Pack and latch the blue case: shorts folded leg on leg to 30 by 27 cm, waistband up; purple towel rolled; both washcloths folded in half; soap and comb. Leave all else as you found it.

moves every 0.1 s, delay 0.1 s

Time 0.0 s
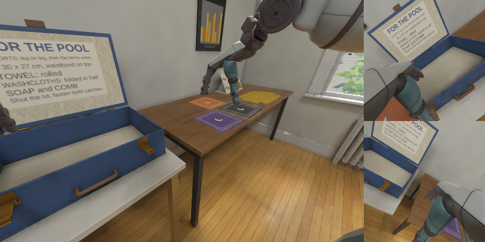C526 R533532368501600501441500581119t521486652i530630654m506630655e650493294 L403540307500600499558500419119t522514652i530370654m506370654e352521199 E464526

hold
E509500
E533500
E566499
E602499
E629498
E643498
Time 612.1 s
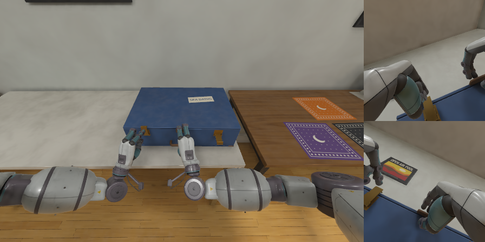C543 R499622362483522596500403522027t521535653i530582654m505582655e619611286 L452619357529504596499600496000t530445600i526439654m508446593e349578275 E500543

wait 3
R500500497 L500495501498501501500
R500500493 L500488501495502502500
R501501489 L502481502492504503500
R501501485e502501497 L504477502490505503500e485473489
R502502483 L507477505488506504500
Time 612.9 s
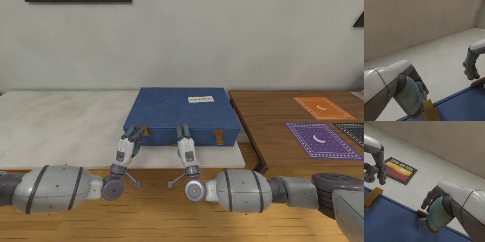C543 R500622359483522596500403522027t521535653i530582654m505582655e620612285 L453615357531510594496599490000t530445600i526439654m508446593e346573272 E500543

R504502482 L510480508487507505500
R511504482499499499500 L516486513486508506500
R518504482498498498500 L521489518487509506500
R525506484498497498500e527485485 L527492524488509506500e504483514
R529507486498497498500e529482484 L528494528489507506500e509485522
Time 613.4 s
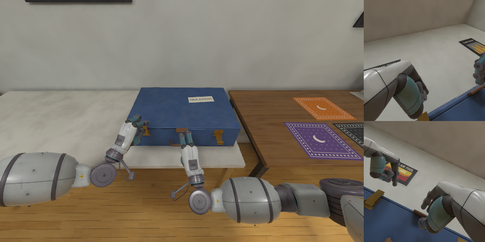C543 R504623350482524596499403524027t521535653i530582654m505582655e625611281 L460608362540533585486594470000t530445600i526439654m508446593e342561270 E500543

R526506490499497499500e525484485 L525496526491506505500e511488522
R520504493499498499500e519488488 L519498519494504503500e509492518
R511502496 L511499510497502501500
hold
L500500501499500500500
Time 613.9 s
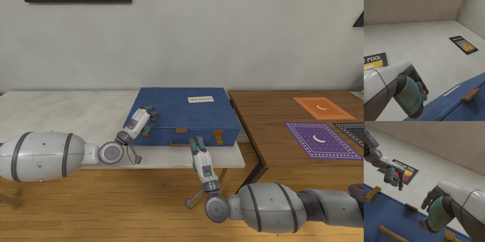C543 R514626345479526594496403526027t521535653i530582654m505582655e636604274 L471606372545546576477589460000t530445600i526439654m508446593e345556279 E500543

R499500500
hold
hold
hold
hold
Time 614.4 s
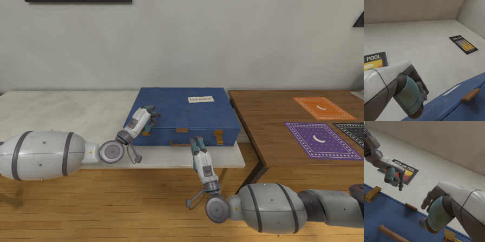C543 R514626345479526594496403526027t521535653i530582654m505582655e636604274 L471606372545547576477588459000t530445600i526439654m508446593e346556279 E500543

Rt518507500i500514502m500507502
Rt548527491i502547497m500535506
Rt562551472i505575481m500575495
Rt546567453i507575466m501588477
Rt505570445i505543474m501570465
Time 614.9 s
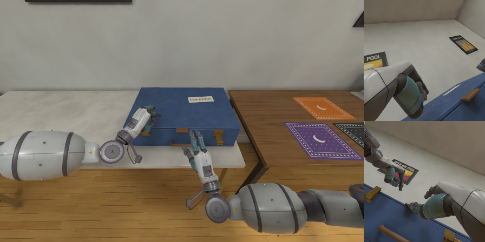C543 R514626345479526594496403526050t579569638i533642647m505637658e636604274 L471606372545547576477588459000t530445600i526439654m508446593e346556279 E500543

Rt487548461i502518485
Rt489522481i501507493m501509492
Rt496502499i496493507m500490509
Rt497482512i489455529m499443528
Rt487464518i489413534m500390506
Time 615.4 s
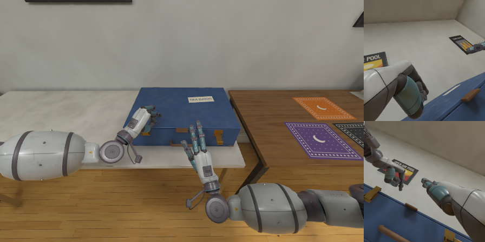C543 R514626345479526594496403526028t576625593i535669629m506679636e636604274 L471606372545547576477588459000t530445600i526439654m508446593e346556279 E500543

Rt473450511i494402519m502386460
Rt460446496i499433502m503428439
Rt469461493i500471496m502477455
hold
Rt492495497i500496499
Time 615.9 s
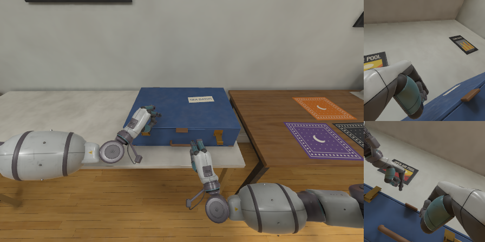C543 R514626345479526594496403526000t535559602i525566655m508555595e636604274 L471606372545547576477588459000t530445600i526439654m508446593e346556279 E500543

R501500500t497498498i501494499
R505502499 L504500502499501501500
R510504497i500498499 L509500505498501502500
R517507496499499500500i500498499 L516500508496502503500
R522508495 L520500510495502503500
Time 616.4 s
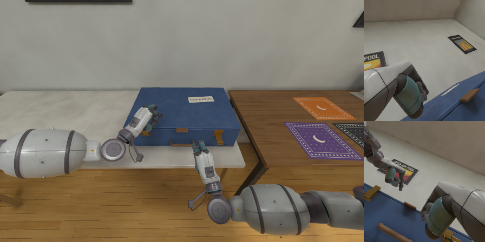C543 R517627344479526594496403526000t530554600i526560654m508554594e637604273 L473607373545549575475587458000t530445600i526439654m508446593e347556280 E500543

R526510495499499499500e518486486 L524501511494503504500e514491521
R527511495i500501500e517486487 L527502511493503505500e517488525
R528511496499500499500e517485487 L528502512493503505500e518487526
R527511497 L527504511492503505500e519488525
R525510498499499499500 L527503510492502505500e520486525
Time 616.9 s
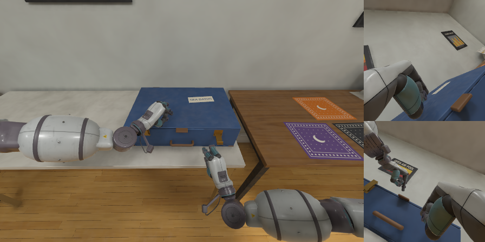C543 R530632342478528594494404527000t530554600i526560654m508554594e646597266 L486608379545560566466580450000t530445600i526439654m508446593e354552291 E500543

R523510499 L528503509493502505500e522484526
R523509500499499500500 L531504508494502505500e526484528
R522509501499498500500 L532505508494502505500e530484529
R521509503 L532506507493501504500e531485528
R519508504500498500500 L530507507494500504500e528486525
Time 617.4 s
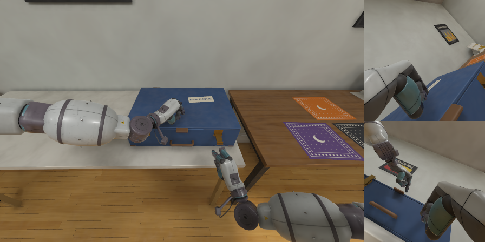C543 R541636341476529593493404528000t530554600i526560654m508554594e652591260 L501611383542571557458571443000t530445600i526439654m508446593e366545304 E500543

R516507505 L522510504495500504500e525490520
R512505507 L514512502496501504500
R507504509 L507513501497500502500
R504503510 L503512501498500501500
L501508500
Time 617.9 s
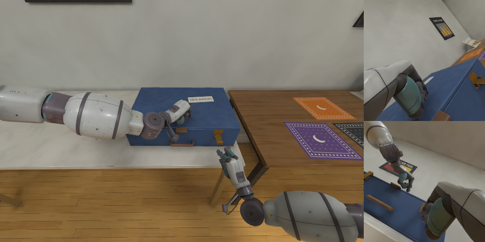C543 R548639345475529592493404528000t530554600i526560654m508554594e654588258 L509617384538577551454564438000t530445600i526439654m508446593e377541313 E500543

R501500503
L500500499
hold
hold
hold
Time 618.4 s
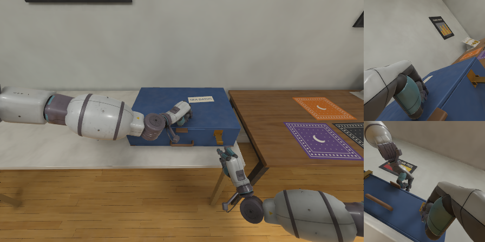C543 R548640346475529592493404528000t530554600i526560654m508554594e654588258 L509618384538577551454563438000t530445600i526439654m508446593e377542313 E500543

hold
R500501500
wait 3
R500500503 L500501500
R500500506 L500502500
R501499510501500500500
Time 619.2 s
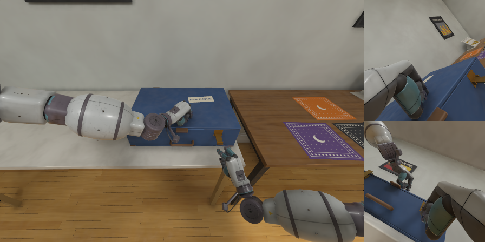C543 R548640346475529592493404528000t530554600i526560654m508554594e654588258 L509618384538577551454563438000t530445600i526439654m508446593e377542313 E500543

R501499512502500500500 L500502500
R501498512502499501500 L500502500
R500497509502499501500 L500502500
R500494505503500501500 L500501501
R500492501504500501500 L500502501i500502499
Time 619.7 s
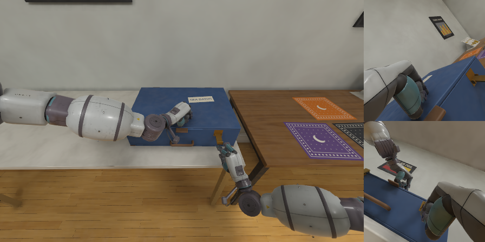C543 R549639352474526593493404525000t530554600i526560654m508554594e653589260 L509619384538577551454563438000t530445600i526439654m508446593e377543313 E500543

R500490500505500501500 L500503500
R500489501505500501500
R500488501505500502500 Li499500500
R500488501505500502500e499498504 Li500499500
R500488501505500501500 Li499500500
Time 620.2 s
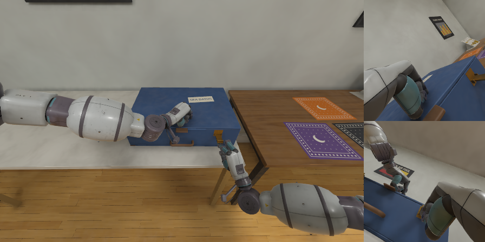C543 R548633352474518595495402518000t530554600i526559653m508554594e653589260 L509620384538577551454563438000t530445600i526438654m508446593e377544313 E500543

R500488502505500501500i499502501 L500502501i500501500
R500488504504501501500 Li500499500
R500488505504501502500 Li500503499
R500488507504500501500 Li501505498
R500490508504500501500
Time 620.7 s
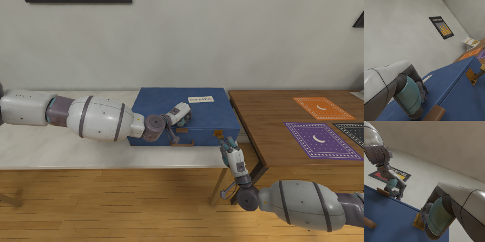C543 R548627353474510596497401510000t530554600i526560654m508554594e652589262 L509620384538577551454563438000t530445600i526439654m508446593e377544314 E500543

R500492509504502501500i500501500
R500495508503503501500 Li500502499
R499497506502502501500
R499498504502501500500
R499499502501501500500i499502501 Li500501500
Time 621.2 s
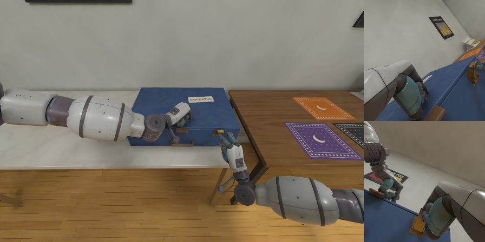C543 R549623357476505597499400504000t530554600i526559654m508554594e651590264 L509619384538577551454564438000t530446600i526440653m508446593e377544314 E500543

hold
hold
Li500503499
Ri500499500
R500500502 L500503500
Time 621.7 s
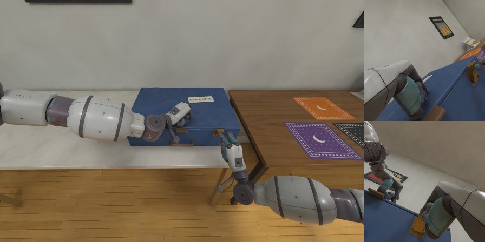C543 R548623357477504597499400504000t530555600i526561654m508554594e650590264 L509620384538577551454564438000t530446600i526440654m508446593e377544314 E500543

R500499502 L500504500
R500499503 L500505500
R500499503 L500505500
R500499505 L500506500i501504499
R501499505 L500506500i501505498e503498502
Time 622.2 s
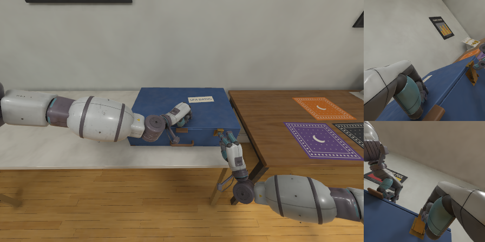C543 R548622358477504597499400504000t530555600i526560654m508554594e650590265 L509620384538577551454564438000t530446600i526439654m508446593e377544314 E500543

R501499505 L500506500e503498502
R501499505 L500506500499500501500e502499502
R500500505 L500506500i501506498
R500500505i500499500 Li501510497
R500499506e498497505
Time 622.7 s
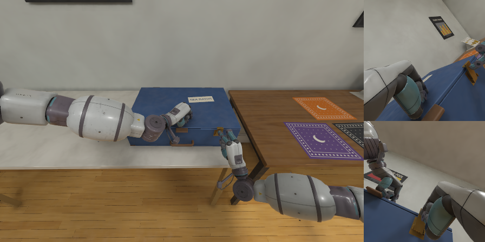C543 R549622360477504597499400504000t530555600i526560654m508554594e650590265 L509619384538577551454563438000t530445600i525438654m508446593e378543314 E500543

R500500506 Li501507497
R500500506
R500501506i500499500
R500501508 Li501505498
R500501508i500501500
